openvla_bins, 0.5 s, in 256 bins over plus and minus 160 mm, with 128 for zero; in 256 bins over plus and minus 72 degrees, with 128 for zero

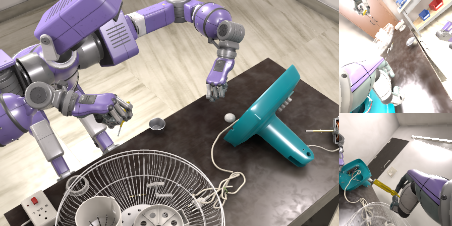R -113 28 1143, 63 63 46, 77 -40 -49, 2, tips 18 34 106, 19 57 108, 6 45 63, -10 43 55. L 168 -53 1503, 19 79 59, 56 -58 59, 18, tips 17 -24 106, 17 -70 107, 6 -43 74, -10 -41 65. Camera 1143, -3 -68 -73

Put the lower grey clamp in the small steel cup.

128 128 128 128 128 128 2 128 128 128 128 128 128 128 128 128 128 128 128 156 131 134 133 109 116 33 128 125 128 128 130 127 128 128 128 128 128 128
